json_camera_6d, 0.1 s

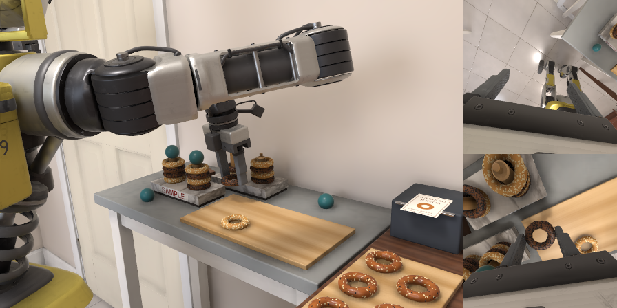R 5 49 981, 17 92 35, 58 19 -79, 56. L -490 -165 1004, 6 96 28, 92 6 -39, 110. Base. Camera 1233, -6 -96 -28
{"right": {"position": [0.005, 0.049, 0.981], "rotation": [0.795, -0.340, 0.502, 0.582, 0.191, -0.791], "gripper": 0.056}, "left": {"position": [-0.490, -0.165, 1.004], "rotation": [0.387, -0.279, 0.879, 0.920, 0.056, -0.387], "gripper": 0.110}, "base": [0.000, 0.000, 0.000]}

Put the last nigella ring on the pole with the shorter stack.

{"right": {"position": [0.004, 0.007, 1.013], "rotation": [0.794, -0.339, 0.504, 0.582, 0.190, -0.790], "gripper": 0.052}, "left": {"position": [-0.490, -0.165, 1.005], "rotation": [0.387, -0.279, 0.879, 0.920, 0.056, -0.387], "gripper": 0.110}, "base": [0.000, 0.000, 0.000]}
